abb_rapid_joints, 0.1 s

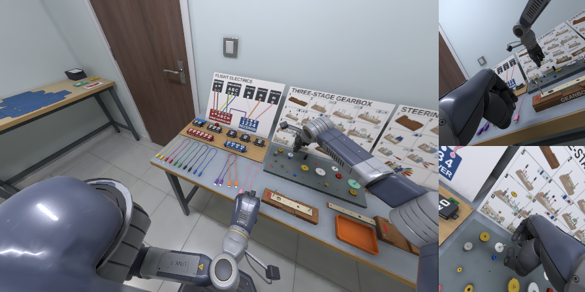R joints 13 80 -83 52 51 -61 47, 707 -81 71, 3 -1 -100, 100 -2 3, 6, tips 17 32 106, 18 62 107, 7 44 74, -10 40 66, -21 39 60. L joints -74 -18 3 117 -83 -73 87, 373 18 70, 76 -7 -65, -65 -10 -75, 0, tips 21 -44 80, 18 -48 125, 6 -43 74, -10 -40 66, -22 -38 60. Torso joints 509. Base. Camera 107 35 573, 64 31 -70, 43 -90 0
T_ROB_R: MoveAbsJ [12.9,80.2,-83.1,52.1,50.7,-60.9,46.9], vmax, fine, tool0;
T_ROB_R: g_MoveTo 5.9;
T_ROB_R: Set_thumb [17.1,31.9,106.5];
T_ROB_R: Set_index [17.9,61.9,107.3];
T_ROB_R: Set_middle [6.5,43.7,74.3];
T_ROB_R: Set_ring [-10.2,39.9,66.3];
T_ROB_R: Set_little [-21.0,38.7,59.6];
T_ROB_L: MoveAbsJ [-74.2,-17.7,2.6,116.6,-82.8,-72.6,86.5], vmax, fine, tool0;
T_ROB_L: g_MoveTo 0.0;
T_ROB_L: Set_thumb [20.8,-43.9,80.3];
T_ROB_L: Set_index [17.6,-48.3,124.6];
T_ROB_L: Set_middle [6.2,-43.1,74.2];
T_ROB_L: Set_ring [-9.9,-40.4,66.2];
T_ROB_L: Set_little [-22.3,-38.3,60.1];
Set_torso [509.3];
Set_base [0.0,0.0,0.0];

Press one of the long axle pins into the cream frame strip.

T_ROB_R: MoveAbsJ [11.7,80.0,-83.3,49.0,51.0,-59.0,45.8], vmax, fine, tool0;
T_ROB_R: g_MoveTo 5.8;
T_ROB_R: Set_thumb [17.1,31.8,106.5];
T_ROB_R: Set_index [17.4,61.8,107.2];
T_ROB_R: Set_middle [6.5,43.8,74.3];
T_ROB_R: Set_ring [-10.3,40.6,65.5];
T_ROB_R: Set_little [-20.7,38.7,59.6];
T_ROB_L: MoveAbsJ [-74.2,-17.7,2.6,116.9,-82.7,-72.6,86.2], vmax, fine, tool0;
T_ROB_L: Set_thumb [21.4,-44.4,80.9];
T_ROB_L: Set_index [16.9,-49.2,125.1];
T_ROB_L: Set_middle [6.1,-42.8,74.8];
T_ROB_L: Set_ring [-9.9,-40.6,66.1];
T_ROB_L: Set_little [-22.4,-38.6,60.6];
Set_torso [508.0];
